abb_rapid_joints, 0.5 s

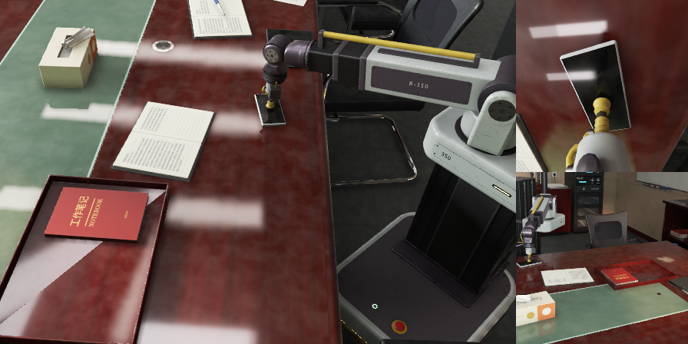R joints 70 81 54 54 0 -79 -125, 249 -554 19, 1 -3 -100, -82 57 -3, 0. Torso joints 564. Camera 1190 331 1000, -51 -50 -70, -74 68 6
MoveAbsJ [70.3,81.0,54.2,54.2,0.1,-78.9,-125.3], vmax, fine, tool0;
g_MoveTo 0.0;
Set_torso [564.0];

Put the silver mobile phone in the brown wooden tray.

MoveAbsJ [70.3,80.0,58.7,58.6,0.1,-80.0,-125.3], vmax, fine, tool0;
